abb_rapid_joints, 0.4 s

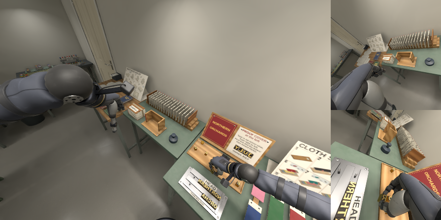R joints -16 67 -26 116 28 -32 31, 372 -314 928, 0 1 -100, 94 35 0, 7, tips 15 31 124, 16 61 125, 7 46 63, -10 43 55, -22 42 51. L joints 99 48 -74 129 72 -97 77, 458 144 1320, 0 0 -100, -100 0 0, 96, tips 15 12 123, 21 -106 124, 4 -106 125, -13 -107 122, -28 -104 102. Torso joints 896. Base. Camera 135 -9 1616, 76 -7 -65, -10 -100 0
T_ROB_R: MoveAbsJ [-15.8,66.8,-25.9,116.4,28.3,-32.4,30.8], vmax, fine, tool0;
T_ROB_R: g_MoveTo 7.2;
T_ROB_R: Set_thumb [15.3,31.0,124.0];
T_ROB_R: Set_index [15.6,60.9,125.1];
T_ROB_R: Set_middle [7.0,45.5,62.8];
T_ROB_R: Set_ring [-10.3,43.3,55.4];
T_ROB_R: Set_little [-22.0,42.2,50.5];
T_ROB_L: MoveAbsJ [98.5,47.5,-74.0,128.5,71.8,-97.2,77.2], vmax, fine, tool0;
T_ROB_L: g_MoveTo 96.0;
T_ROB_L: Set_thumb [15.1,12.0,123.1];
T_ROB_L: Set_index [21.1,-105.7,124.2];
T_ROB_L: Set_middle [4.0,-106.2,125.3];
T_ROB_L: Set_ring [-12.5,-106.9,121.5];
T_ROB_L: Set_little [-28.1,-104.4,102.2];
Set_torso [895.6];
Set_base [0.0,0.0,0.0];

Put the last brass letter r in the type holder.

T_ROB_R: MoveAbsJ [-26.9,39.5,-17.5,128.2,-5.1,-64.1,54.9], vmax, fine, tool0;
T_ROB_R: g_MoveTo 0.0;
T_ROB_R: Set_thumb [16.3,43.6,120.1];
T_ROB_R: Set_index [17.5,49.8,121.4];
T_ROB_R: Set_middle [6.9,45.5,62.6];
T_ROB_R: Set_ring [-10.6,43.7,55.3];
T_ROB_R: Set_little [-21.6,42.2,50.4];
T_ROB_L: MoveAbsJ [98.5,47.6,-74.0,128.6,71.7,-97.1,77.2], vmax, fine, tool0;
